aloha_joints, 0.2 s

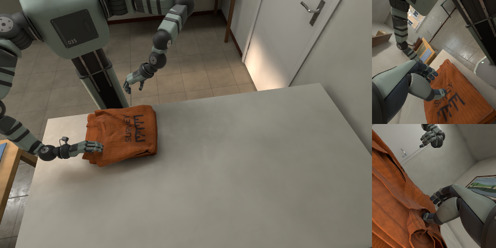R joints 62 43 36 69 -68 -29 -93, 451 -169 853, 29 66 -70, 28 64 72, 35, tips 13 16 104, 18 63 105, 3 63 105, -11 64 102. L joints 91 53 83 115 51 -33 -132, 354 103 1011, -7 -15 -99, 39 90 -17, 35, tips 13 -15 104, 18 -63 105, 3 -63 105, -10 -63 102. Torso joints 824. Base. Camera 1021 -36 1701, -46 28 -84, 54 84 -2
[1.586, 0.923, 1.441, 2.015, 0.890, -0.571, -2.302, 0.44, 0.013, -0.015, 0.104, 0.018, -0.063, 0.105, 0.003, -0.063, 0.105, -0.010, -0.063, 0.102, 1.088, 0.756, 0.622, 1.196, -1.178, -0.498, -1.623, 0.43, 0.013, 0.016, 0.104, 0.018, 0.063, 0.105, 0.003, 0.063, 0.105, -0.011, 0.064, 0.102, 0.824, 0.000, 0.000, 0.000]

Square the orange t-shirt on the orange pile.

[1.586, 0.924, 1.441, 2.015, 0.890, -0.571, -2.302, 0.44, 0.013, -0.016, 0.104, 0.018, -0.062, 0.105, 0.003, -0.063, 0.105, -0.010, -0.063, 0.102, 1.107, 0.760, 0.610, 1.218, -1.173, -0.491, -1.629, 0.43, 0.013, 0.015, 0.104, 0.018, 0.063, 0.105, 0.003, 0.063, 0.106, -0.011, 0.064, 0.102, 0.824, 0.000, 0.000, 0.000]
